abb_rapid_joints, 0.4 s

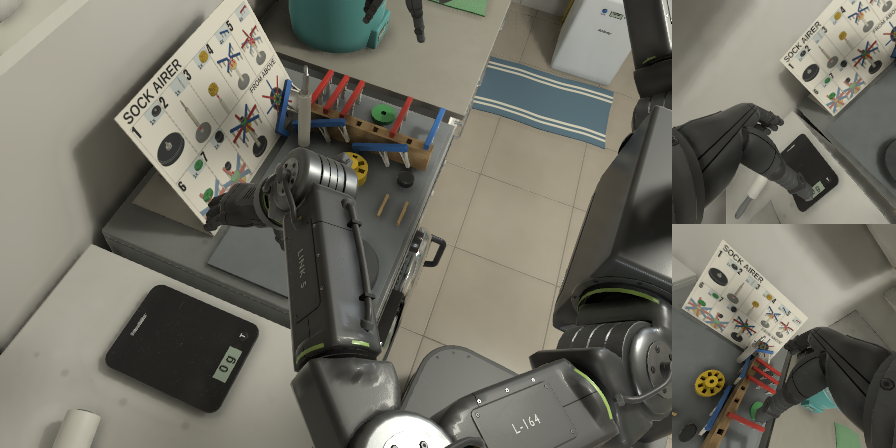R joints 134 54 -117 111 86 -68 57, 528 -219 363, 0 0 -100, 100 0 0, 81, tips 13 -10 103, 18 89 104, 3 90 105, -11 90 102, -24 88 86. L joints 123 56 -113 115 76 -68 62, 530 212 307, 0 0 -100, -100 0 0, 81, tips 13 10 103, 18 -89 104, 3 -90 105, -11 -90 102, -24 -88 86. Torso joints 783. Base. Camera 277 534 939, 21 -51 -83, -88 -47 7
T_ROB_R: MoveAbsJ [134.0,53.6,-117.1,110.7,86.2,-68.5,56.9], vmax, fine, tool0;
T_ROB_R: g_MoveTo 80.6;
T_ROB_R: Set_thumb [12.5,-10.4,103.3];
T_ROB_R: Set_index [17.8,89.0,104.3];
T_ROB_R: Set_middle [3.3,89.6,105.3];
T_ROB_R: Set_ring [-10.6,89.9,102.2];
T_ROB_R: Set_little [-23.7,87.8,85.8];
T_ROB_L: MoveAbsJ [122.7,55.5,-112.5,114.6,76.1,-67.6,62.4], vmax, fine, tool0;
T_ROB_L: g_MoveTo 80.6;
T_ROB_L: Set_thumb [12.6,10.4,103.3];
T_ROB_L: Set_index [17.7,-89.0,104.3];
T_ROB_L: Set_middle [3.3,-89.5,105.2];
T_ROB_L: Set_ring [-10.5,-90.1,102.1];
T_ROB_L: Set_little [-23.7,-87.9,85.7];
Set_torso [782.6];
Set_base [0.0,0.0,0.0];

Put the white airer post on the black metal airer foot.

Set_base [18.6,1.7,1.4];
